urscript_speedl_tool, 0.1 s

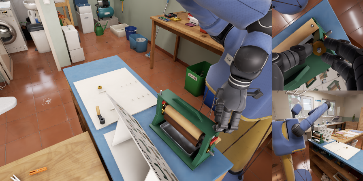R 305 486 419, -1 100 1, -13 1 -99, 17, tips 0 -21 176, 15 20 178, -15 18 178. Base. Camera 1595, 0 62 78, 100 0 0

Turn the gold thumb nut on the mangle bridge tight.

speedl(in_tool([0.003, 0.004, -0.005, -0.01, -0.01, -1.04]), a=5)
rq_move(220)
set_thumb([0.000, -0.010, 0.003])
set_index([0.000, 0.014, 0.003])
set_middle([0.000, 0.015, 0.002])
set_base([0.000, 0.000, 0.00])
